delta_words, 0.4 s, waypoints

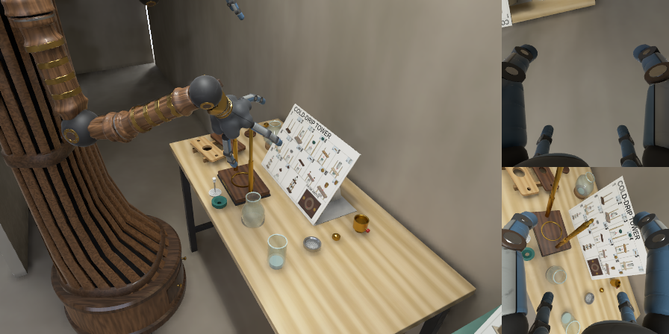R -8 576 1006, 36 73 58, 84 1 -54, 195, tips 0 -110 179, 109 0 179, 0 109 179, -109 0 179. L -3 304 1647, 63 75 18, -70 46 55, 195, tips 0 110 179, 110 0 179, 0 -110 179, -110 0 179. Base. Camera 1642, 0 58 82, 100 0 0

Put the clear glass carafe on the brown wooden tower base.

L left 82 down 69 away 48 tipaway 11 cw 10 tipleft 16i500500500
